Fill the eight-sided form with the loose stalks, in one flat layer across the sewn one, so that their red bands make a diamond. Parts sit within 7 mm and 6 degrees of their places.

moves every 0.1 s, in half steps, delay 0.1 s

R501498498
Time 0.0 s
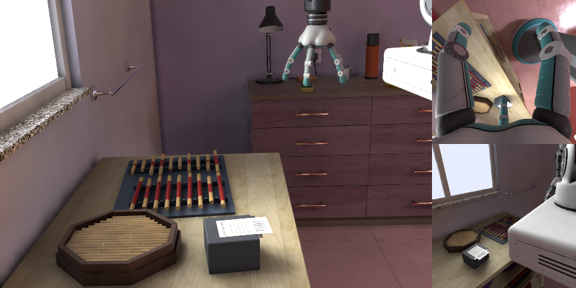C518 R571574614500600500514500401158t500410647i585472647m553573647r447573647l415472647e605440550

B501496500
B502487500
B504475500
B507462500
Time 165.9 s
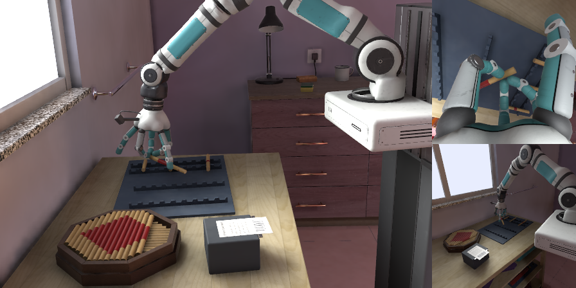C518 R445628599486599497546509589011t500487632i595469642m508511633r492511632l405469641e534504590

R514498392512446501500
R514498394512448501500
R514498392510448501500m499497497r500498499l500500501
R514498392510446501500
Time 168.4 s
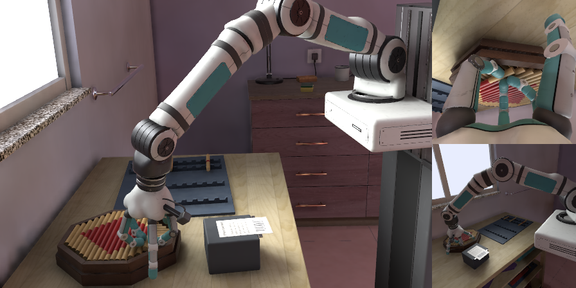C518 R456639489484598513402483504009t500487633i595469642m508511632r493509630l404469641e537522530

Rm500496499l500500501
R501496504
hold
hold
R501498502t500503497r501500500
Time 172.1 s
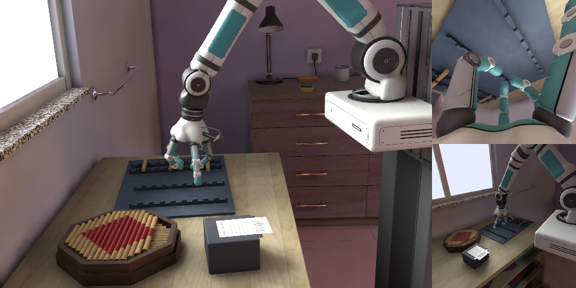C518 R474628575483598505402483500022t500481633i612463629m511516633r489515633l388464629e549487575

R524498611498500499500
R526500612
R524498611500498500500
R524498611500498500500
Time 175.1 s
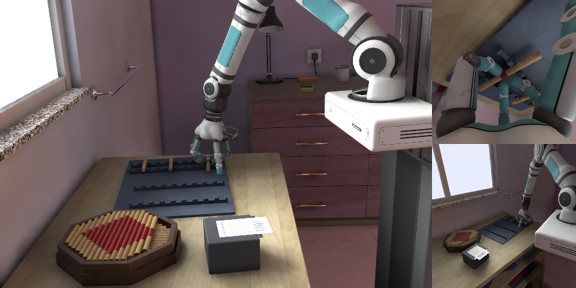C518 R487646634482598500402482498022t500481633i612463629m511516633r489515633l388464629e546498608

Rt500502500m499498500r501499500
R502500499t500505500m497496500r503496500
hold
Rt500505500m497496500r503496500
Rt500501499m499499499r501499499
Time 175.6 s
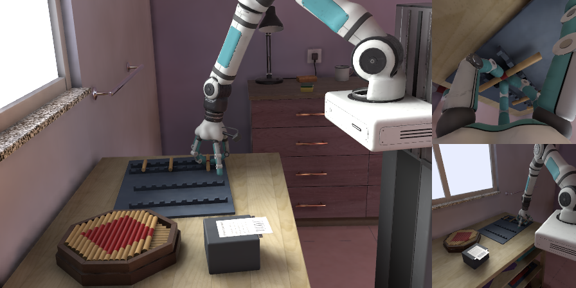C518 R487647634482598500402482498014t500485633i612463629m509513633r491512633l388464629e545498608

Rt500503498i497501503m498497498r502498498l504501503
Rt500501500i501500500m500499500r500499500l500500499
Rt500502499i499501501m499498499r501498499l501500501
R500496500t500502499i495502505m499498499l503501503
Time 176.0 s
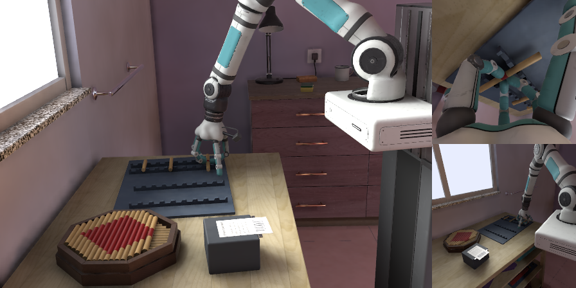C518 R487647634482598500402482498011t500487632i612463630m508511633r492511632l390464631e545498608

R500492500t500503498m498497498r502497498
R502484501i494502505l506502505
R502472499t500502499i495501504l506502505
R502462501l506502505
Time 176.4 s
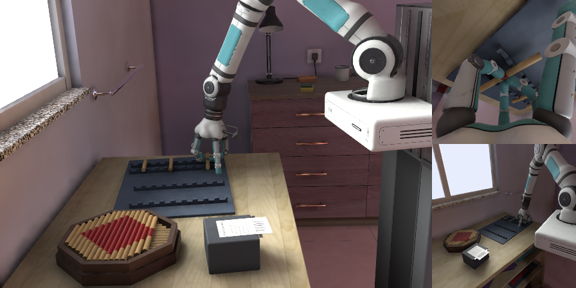C518 R487644634482598500402482498010t500487632i606466635m507511633r493511632l393465634e546497608

R502470499i495501503l506502504
hold
hold
Ri496502503l504501502
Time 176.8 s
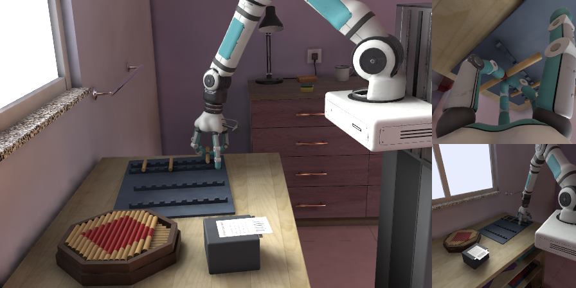C518 R487640634482598500402482498010t500487632i601467639m507511633r493511632l400468639e549494607

R502496501i495502503l504501503
R501476496
R499456487
R493448459500502500500
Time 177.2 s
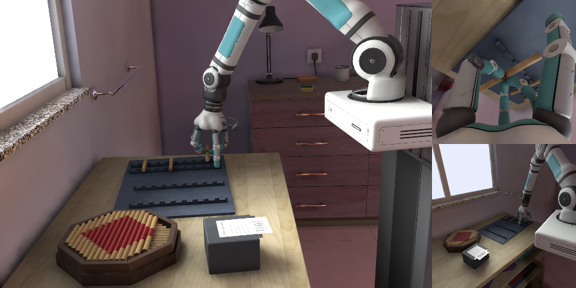C518 R486637633482598500402482498010t500487632i596469642m507511633r493511632l403469642e550493606

R487452428r501497498l500500499
R484466404
R482482395
R481492393m499497498l501500500
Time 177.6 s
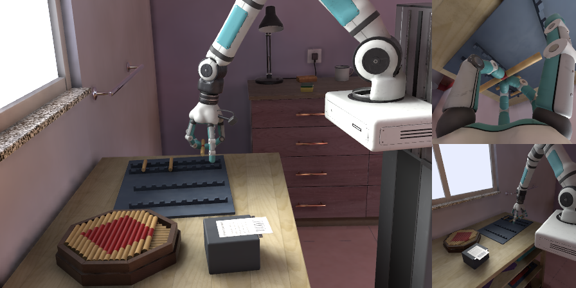C518 R483629617482598500402482499010t500487632i595469642m507511633r493511632l404469641e553487597

R481496393498502499500
R483498393
R483500393
R481500393
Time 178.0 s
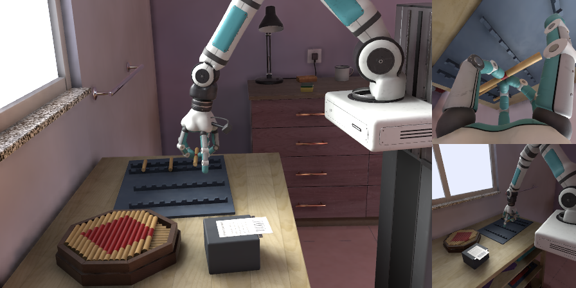C518 R479628594483599500401483500010t500487632i595469642m507511632r493511632l405469642e552486586

R480498394
R480498394499502502500
R482498395
R483498393
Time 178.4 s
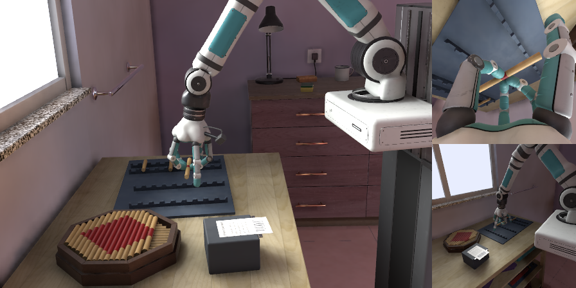C518 R474628571482598501402482501010t500487632i595469642m507511632r493511632l405469642e550487575

R480498394498500499500
R480498394
R480498394498502499500
R480498394
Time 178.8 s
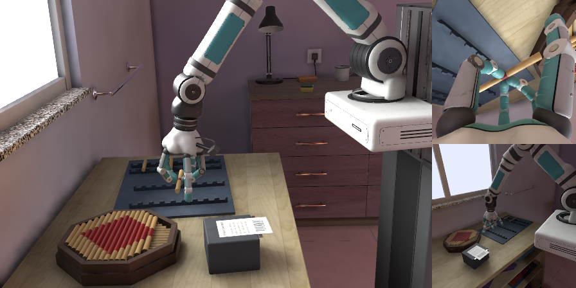C518 R470628548483599501401483501010t500487632i595469642m507511632r493511632l405469642e547490565

R482498395
R482500395
R480500396498502501500
R480508396
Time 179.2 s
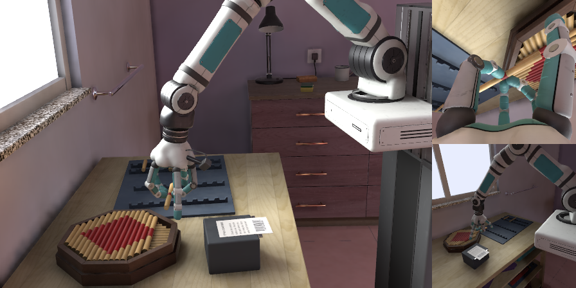C518 R466628527483599501401483502010t500487632i595469642m507511632r493511632l405469642e545495554

R480516403
R483530422
R484540446
R491538474
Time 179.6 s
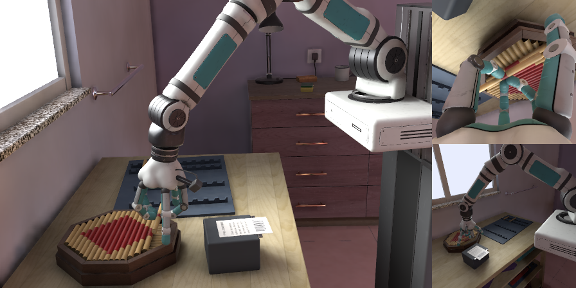C518 R461634505483599501402483503010t500487632i595469642m507511632r493511632l405469642e541505543

R495526494
R499510502
hold
hold
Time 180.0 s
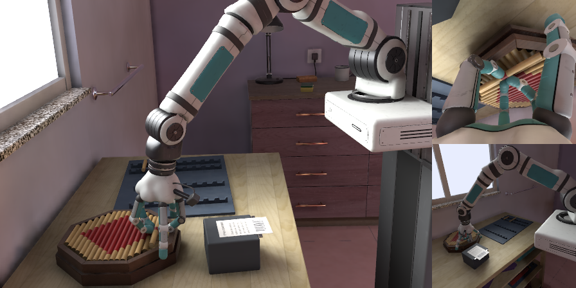C518 R460639503483598500402483503010t500487632i595469642m507511632r493511632l405469642e538510541

hold
hold
R501498504
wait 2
R501496502
hold
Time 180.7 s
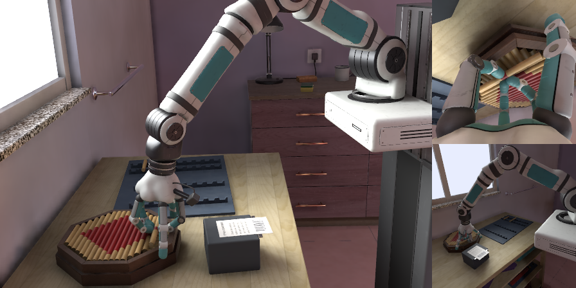C518 R460639503483598500402483503010t500487632i595469642m507511632r493511632l405469642e538510541

hold
R501500502t500501500m500498499r500498499
R501502502t500499500m500499500r500499500
R501502502m500501500r500501500
R499500502m501501500r499501500
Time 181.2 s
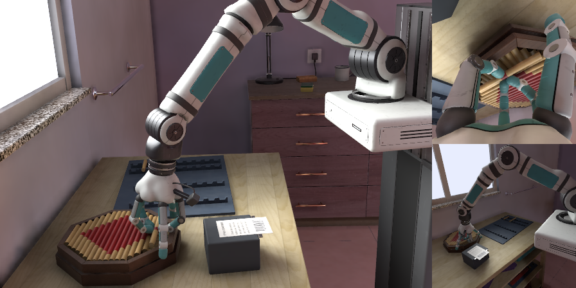C518 R460639503483598500402483503010t500487632i595469642m507511633r493511632l405469642e538510541

R495498503t500499500m501502500r499502500
R491498502t500498500
R495496503t500496500m502503500r498503500
R501492502
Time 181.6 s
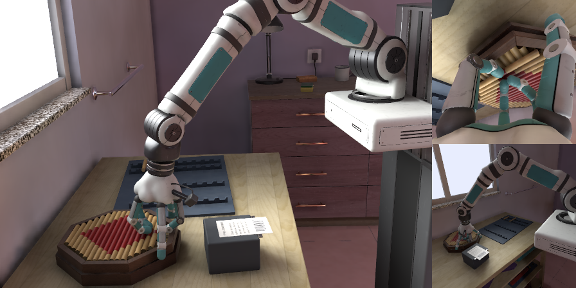C518 R458639503483598500402483503013t500485632i595469642m508512633r492512632l405469642e538511541

R503486503i503499498m502503500l497499498
R503476505i510497493r499501500l491497494
R502462521t500499500i513496491m502502500r498501500l489497493
R502452544i513496491l487496491
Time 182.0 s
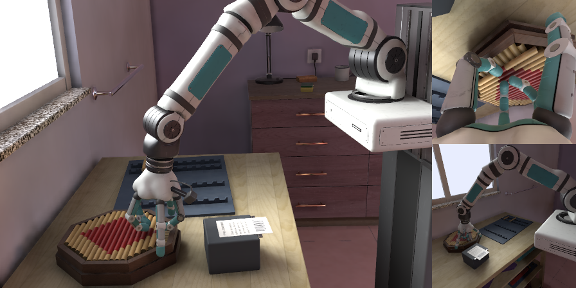C518 R458637504482598500402483503020t500482632i598468640m510515633r490514632l403468640e538509541

R500458573i509497493r499501500l490497493
R500472596500498500500t500499500i505498496l493498494
R498484608i502499498l496499497
R498492610500498500500i503499497
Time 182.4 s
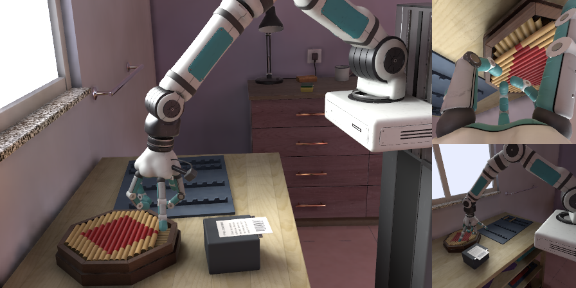C518 R458629518482598500402482502022t500481632i611464631m511516633r489515632l389464631e541501549

R500498610i502500498
R500498610500498500500i501500499
R500498610i502500498
R498496608502498501500i503499497
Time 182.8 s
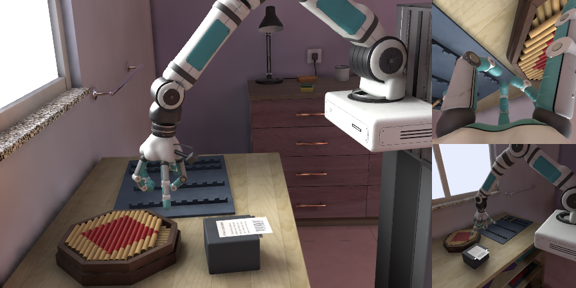C518 R458628541482598499402482501023t500481632i611464631m511516633r489515632l387464629e541497560

R500498608
R500498610500498500500
R500498610500498500500i502499498
R498498610
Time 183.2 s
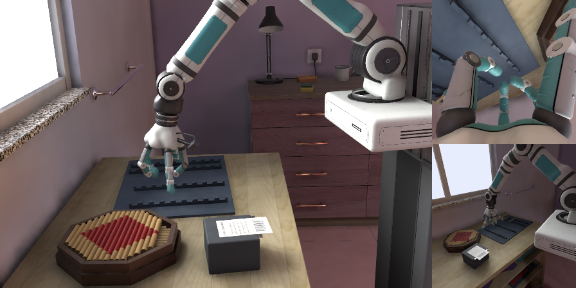C518 R457628564482598499402482500023t500481632i612464630m511516633r489515632l387464629e541495571

R500498608
R500498608500498500500i500500499
R498498608
R498498610502498501500
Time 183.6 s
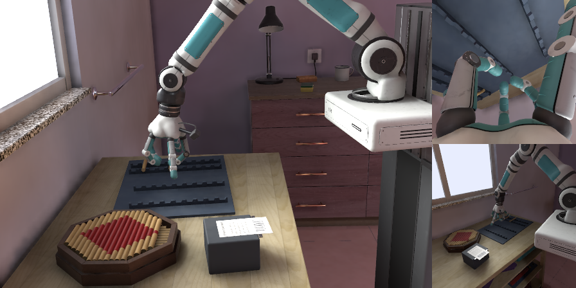C518 R457628587482598499402482498023t500481632i613463629m511516633r489515632l387464629e541495582

R500498608
R500500608500498500500i502499498
R498504608500498500500i502499498
R499512606
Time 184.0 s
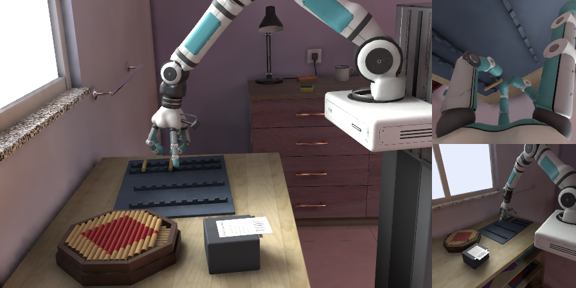C518 R456628610482598498402482497023t500481632i609465633m511516633r489515632l387464629e540497593

R500528594502498501500i504499496
R501542575
R502548544
R501542517500498500500i502499498
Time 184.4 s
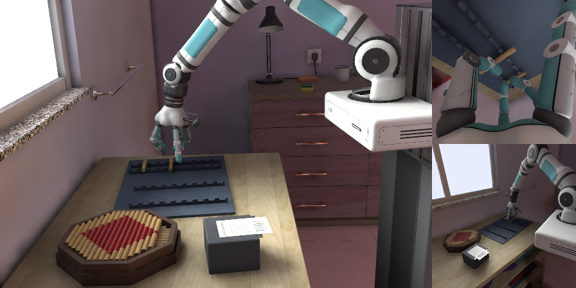C518 R456634630482598498402482495023t500481632i609465633m511516633r489515632l387464629e538504603

R501522502
hold
Ri504499496
hold
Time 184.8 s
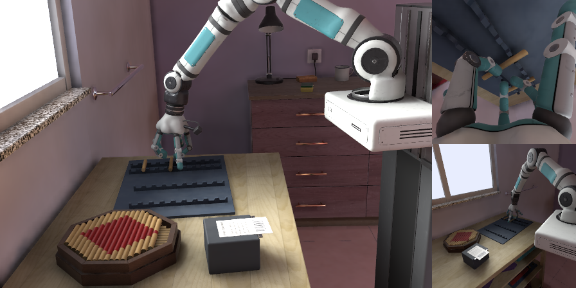C518 R456640633483598498402483494023t500481632i609465633m511516633r489515632l387464629e536508606

R502498501
hold
hold
R502498499
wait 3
R502512499
R502526499
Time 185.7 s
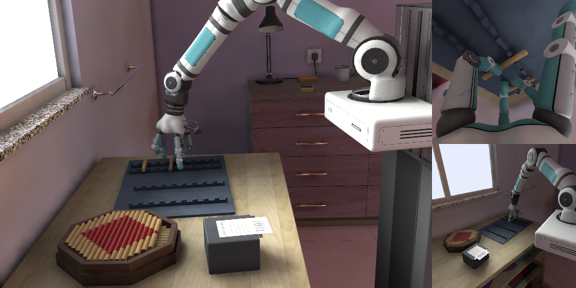C518 R456640633483598498402483494023t500481632i609465633m511516633r489515632l387464629e536508606

R502528499
R501520498
R500512500
R502508501
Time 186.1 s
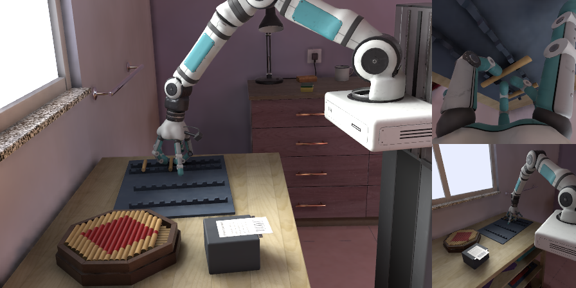C518 R456645633483598498402483494023t500481632i609465633m511516633r489515632l387464629e534511606

hold
hold
Rt500501500m499498500r501499500
Rt500504500m497496500r503496500
R502498499
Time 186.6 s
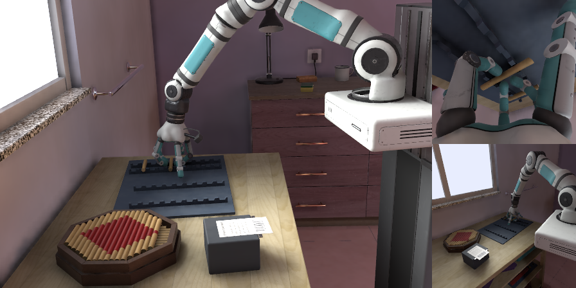C518 R456647633483598498402482494022t500481632i609465633m511516633r489515632l387464629e533512606

Rt500504501m497496500r503496500
Rt500504501m497496500r502497500
Rt500501499i503499497m499498499r501499499
Rt500501500i504499496m499499500r501499500
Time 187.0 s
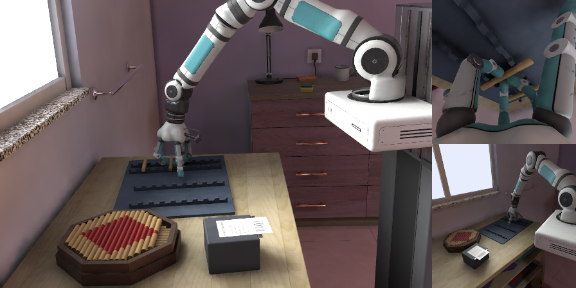C518 R456647633483598498402482494011t500486633i609465633m508511633r492511633l387464629e533512606

Rt500502499i503499497m499499499r501499499
Rt500504498i501500499m498498498r502498498l503501502
Ri498500502l505502505
Ri497501503m499497498r501497498l506502505
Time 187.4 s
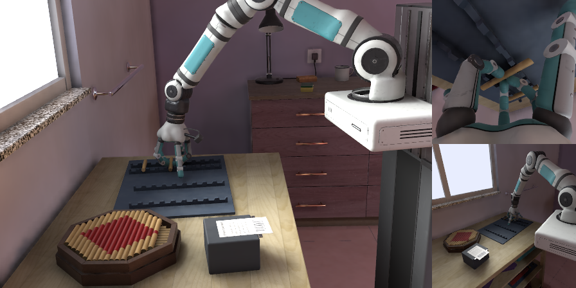C518 R456647633483598498402483494010t500487632i608465633m507511633r493511632l389464631e533512606

R502492501t500502499i497501502m499497498r501497498l506502505
R502484501i497501502l506502505
R502470499i498501502l506502505
R502462499
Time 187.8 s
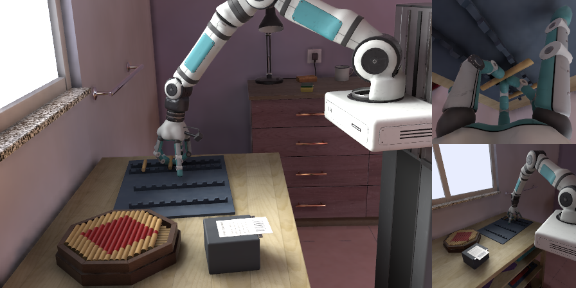C518 R456645633483598498402483494010t500487632i602467639m507511633r493511632l395466636e534511606

R500470500l502500501
Rl499499499
hold
R502498499
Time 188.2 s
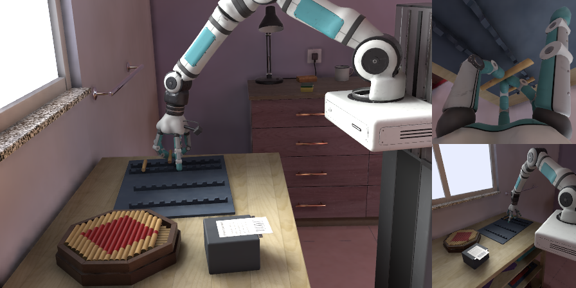C518 R456640633483598498402483494010t500487632i602467639m507511633r493511632l400467640e536508605

R502494499
R502476494
R502456486501502498500
R505448460
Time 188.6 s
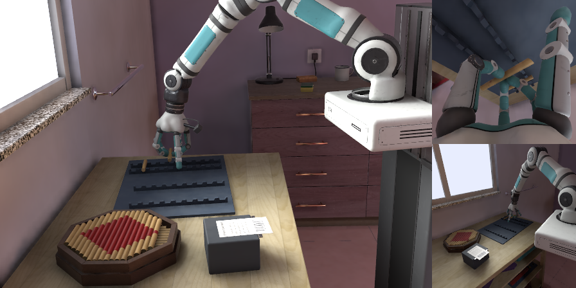C518 R456637632483598498402483494010t500487632i602467638m507511633r493511632l399467639e536507605

R508450429501502498500
R508466407501502498500
R507480396
R508492392499502498500
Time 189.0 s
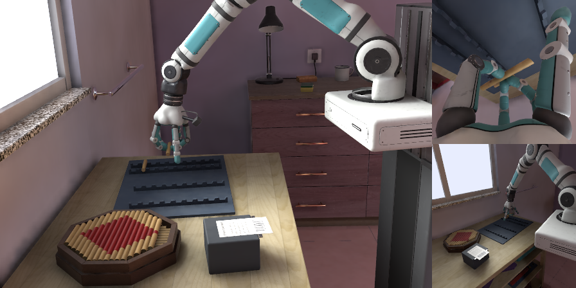C518 R457629616484599499401484496010t500487632i602467638m507511633r493511632l399467639e540499597

R508496392499502498500
R508498394
R508500394499502498500
R510500395
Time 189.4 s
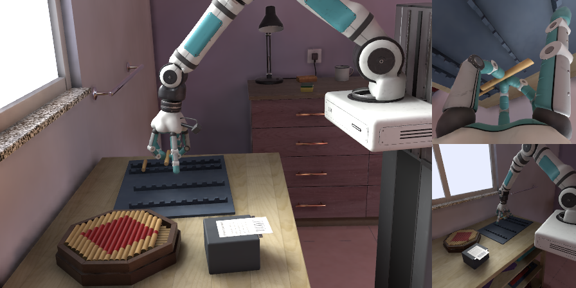C518 R458628593485599499401485497010t500487632i602467638m507511633r493511632l399467639e541496586

R510498395499502498500
R508496394
R508498394
R508500394501502498500
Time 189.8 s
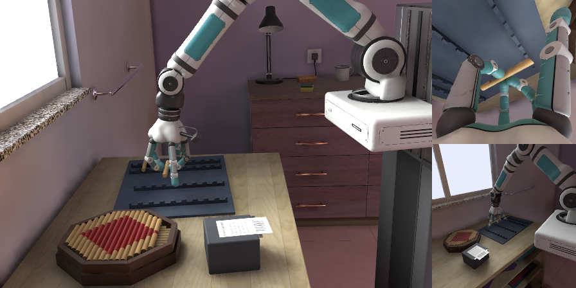C518 R460628570487599499401487499010t500487632i602467638m507511633r493511632l399467639e541495575

R510498395
R508498394499502498500
R508498394
R510498395499502498500
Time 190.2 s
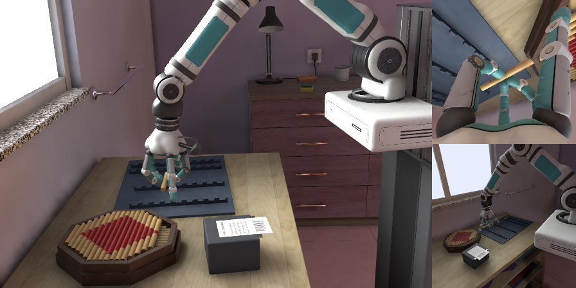C518 R461628547488599500401488500010t500487632i602467638m507511633r493511632l399467639e541496564

R510498395
R507500396498502499500
R507502396498502499500
R507508396499502498500
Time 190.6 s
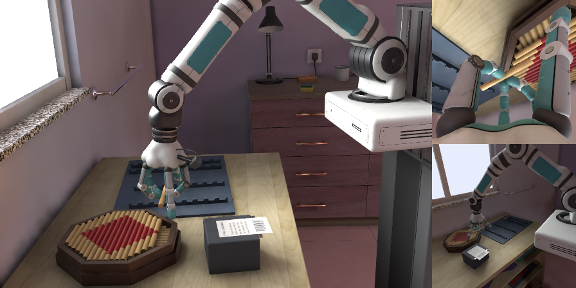C518 R463629524489599500401489502010t500487632i602467638m507511633r493511632l399467639e541499554

R505514402t500501500r501496498
R502530421
R499540446498502499500
R497536474
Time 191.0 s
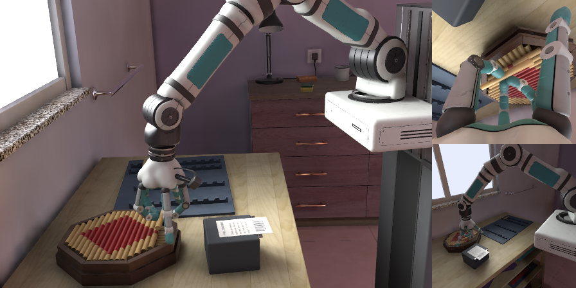C518 R463634504491600500400491503010t500487633i602467638m507511632r493510632l399467639e540506543

R497524495
R499510502
hold
R501498502
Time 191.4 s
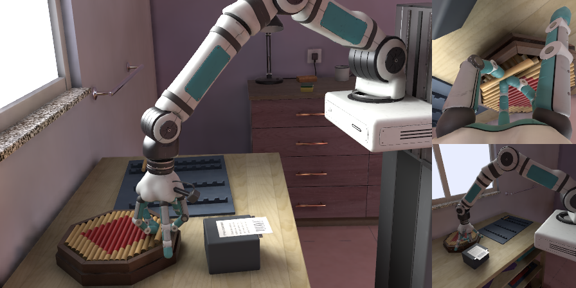C518 R462638502491600500400491504010t500487633i602467638m507511632r493510632l399467639e538511541

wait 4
R501496502
hold
hold
hold
R501500502i501500500m500498499r501498499l499500499
R501502504t500500499m500499500r500499500l499500500
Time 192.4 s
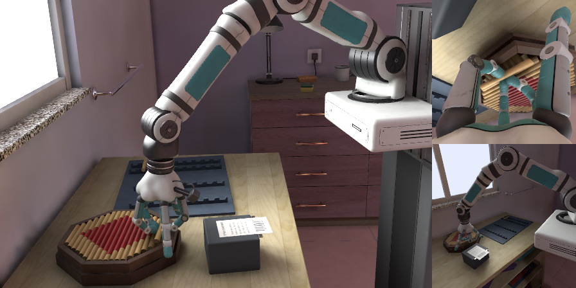C518 R462638502491600499400491504010t500487633i602467638m507511632r493510632l399467639e538511541

R499502504t500499500m500501500r500501500
Rm501501500r499501500
R498498501t500499500
R496498501t500498500m501502500r499502500
